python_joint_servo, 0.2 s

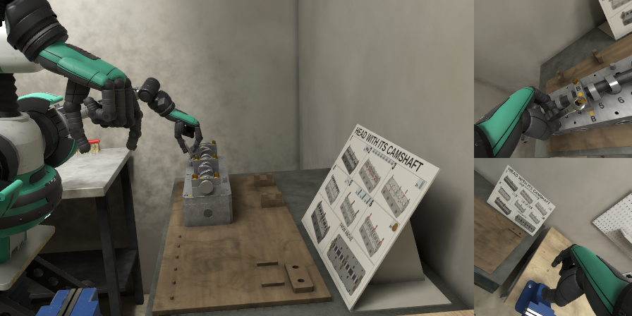R joints 117 88 -52 120 -81 106 -147, 348 -346 1215, 0 0 -100, 100 1 0, 30, tips 15 16 125, 15 78 126, 6 44 74, -10 40 66, -22 39 59. L joints 122 106 -97 129 68 -79 39, 410 434 1014, 0 6 -100, -96 -29 -2, 8, tips 14 -35 124, 23 -58 125, 7 -58 124, -10 -43 56, -22 -42 51. Torso joints 222. Base. Camera 492 -945 1341, 5 97 -26, 100 -6 -5
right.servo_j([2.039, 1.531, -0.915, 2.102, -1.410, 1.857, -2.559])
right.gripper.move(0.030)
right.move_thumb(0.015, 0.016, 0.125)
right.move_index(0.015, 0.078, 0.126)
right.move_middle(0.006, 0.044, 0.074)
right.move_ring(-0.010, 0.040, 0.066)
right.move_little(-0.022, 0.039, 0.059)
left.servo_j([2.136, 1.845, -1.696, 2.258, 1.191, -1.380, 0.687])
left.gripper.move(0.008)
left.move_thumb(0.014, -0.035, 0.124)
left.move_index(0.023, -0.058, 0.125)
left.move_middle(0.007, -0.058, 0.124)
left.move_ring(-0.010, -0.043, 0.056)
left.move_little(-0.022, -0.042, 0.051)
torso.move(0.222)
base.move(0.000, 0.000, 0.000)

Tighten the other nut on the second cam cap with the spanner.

right.servo_j([2.039, 1.531, -0.915, 2.102, -1.410, 1.856, -2.560])
right.move_little(-0.021, 0.039, 0.060)
left.servo_j([2.132, 1.845, -1.696, 2.223, 1.237, -1.328, 0.578])
left.gripper.move(0.000)
left.move_thumb(0.017, -0.058, 0.115)
left.move_index(0.021, -0.048, 0.121)
left.move_middle(0.006, -0.049, 0.120)
